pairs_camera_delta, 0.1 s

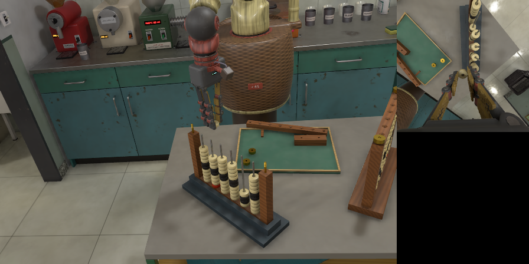R 45 -39 1018, 13 83 55, -75 45 -49, 24. Base. Camera 781, -12 -83 -54

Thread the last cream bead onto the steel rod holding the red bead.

position x=-17 y=+3 z=-40 rotation rx=-0.3 ry=+0.0 rz=+0.1 grip=-6 | base forward=+0 left=+0 turn_left=+0.0
